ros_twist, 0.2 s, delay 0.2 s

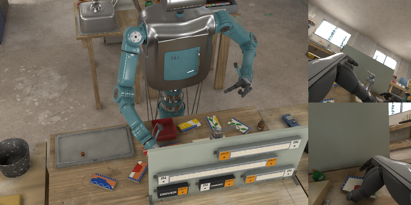R 656 -204 33, 30 77 -57, 93 -37 0, 50, tips 15 2 125, 15 91 125, 6 43 75. L 420 179 179, 39 -91 -12, -86 -31 -39, 72, tips 15 12 123, 15 -105 124, 6 -43 75. Base. Camera 1663 -593 1381, -72 21 -67, 28 96 -1

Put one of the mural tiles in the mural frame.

right_twist: {linear: {x: 0.000, y: 0.000, z: 0.000}, angular: {x: 0.00, y: 0.00, z: 0.00}}
right_gripper: {position: 0.050}
right_thumb: {thumb_x: 0.000, thumb_y: 0.000, thumb_z: 0.000}
right_index: {index_x: 0.000, index_y: 0.000, index_z: 0.000}
right_middle: {middle_x: 0.000, middle_y: 0.000, middle_z: 0.000}
left_twist: {linear: {x: 0.000, y: 0.000, z: 0.000}, angular: {x: 0.00, y: 0.00, z: 0.00}}
left_gripper: {position: 0.072}
left_thumb: {thumb_x: 0.000, thumb_y: 0.000, thumb_z: 0.000}
left_index: {index_x: 0.000, index_y: 0.000, index_z: 0.000}
left_middle: {middle_x: 0.000, middle_y: 0.000, middle_z: 0.000}
cmd_vel: {linear: {x: 0.000, y: 0.000}, angular: {z: 0.00}}
